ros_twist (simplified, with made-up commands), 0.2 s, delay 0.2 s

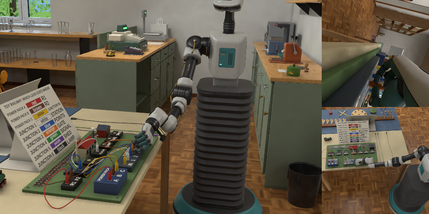R 742 -370 809, 52 -73 -45, 82 57 1, 0, tips 16 36 106, 20 56 108, 7 45 63, -10 43 56, -22 42 51. Base. Camera 2216 21 1416, -95 -17 -26, -18 98 2

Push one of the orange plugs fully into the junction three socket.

twist: {linear: {x: 0.000, y: 0.000, z: 0.003}, angular: {x: 0.02, y: 0.00, z: 0.01}}
gripper: {position: 0.008}
thumb: {thumb_x: 0.002, thumb_y: -0.024, thumb_z: 0.004}
index: {index_x: -0.001, index_y: 0.025, index_z: -0.002}
middle: {middle_x: 0.000, middle_y: 0.000, middle_z: 0.000}
ring: {ring_x: 0.000, ring_y: 0.000, ring_z: 0.000}
little: {little_x: 0.000, little_y: 0.000, little_z: 0.000}
cmd_vel: {linear: {x: 0.000, y: 0.000}, angular: {z: 0.00}}
